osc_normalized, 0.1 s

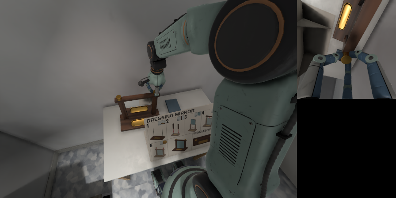R 438 26 269, 0 0 -100, 97 -23 0, 21, tips 0 -19 146, 17 6 145, -13 13 146. Base. Camera 45 188 758, 58 -18 -80, -30 -96 0

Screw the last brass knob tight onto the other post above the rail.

[0.000, 0.000, 0.000, 0.000, 0.000, -0.093, 0.92, 0.000, 0.000, 0.000, -0.001, 0.008, 0.000, 0.000, 0.000, 0.000, 0.000, 0.000, 0.000]
